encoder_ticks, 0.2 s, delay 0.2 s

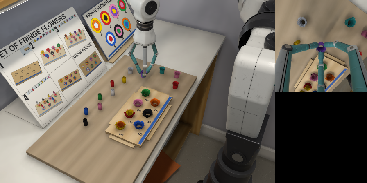R joints 104 52 -104 114 -88 82 59, 445 -165 73, 1 0 -100, -100 -4 -1, 16, tips 0 -15 199, 13 7 200, -13 7 200. Torso joints 313. Base. Camera 10 626 756, 38 -65 -66, -86 -51 0
3226,2635,862,3342,1051,2977,2718,16,0,-15,199,13,7,200,-13,7,200,313,0,0,2048

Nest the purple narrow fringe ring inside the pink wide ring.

3240,2478,883,3370,1080,2975,2898,1,0,-11,198,8,4,198,-7,4,198,311,0,0,2048
